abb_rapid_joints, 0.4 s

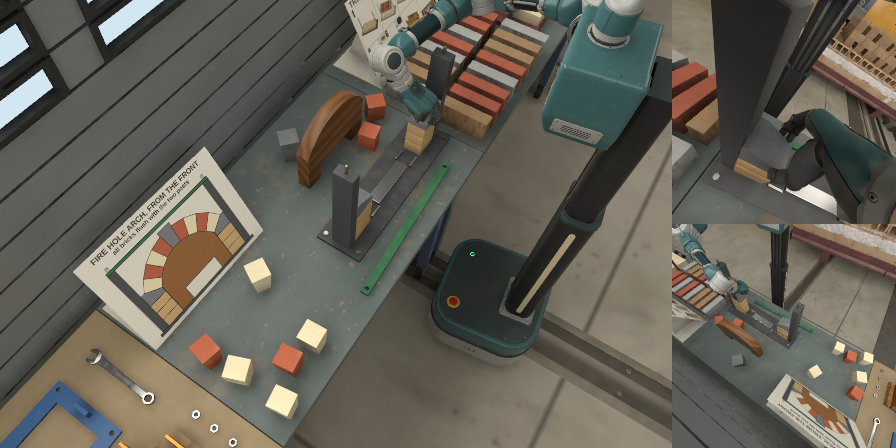R joints 68 22 -89 86 102 -101 -103, 414 -11 163, -2 -19 -98, -99 13 0, 51, tips 16 13 124, 24 79 126, 6 78 125, -10 43 56, -22 42 51. Torso joints 880. Base. Camera 173 1068 1369, 22 -46 -86, -90 -43 1
MoveAbsJ [68.2,22.1,-89.2,86.4,102.5,-100.6,-103.0], vmax, fine, tool0;
g_MoveTo 51.0;
Set_thumb [15.5,12.7,124.4];
Set_index [24.4,79.0,125.6];
Set_middle [5.9,78.4,125.4];
Set_ring [-9.8,43.1,56.2];
Set_little [-21.8,41.5,50.9];
Set_torso [879.8];
Set_base [0.0,0.0,0.0];

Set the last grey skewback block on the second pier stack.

MoveAbsJ [68.3,22.0,-89.2,86.3,102.5,-100.7,-102.9], vmax, fine, tool0;
g_MoveTo 59.6;
Set_thumb [15.3,6.7,124.5];
Set_index [24.5,86.2,125.6];
Set_middle [5.8,85.6,125.5];
Set_ring [-9.8,42.2,57.7];
Set_little [-21.6,41.0,52.3];
Set_base [0.1,0.1,0.0];
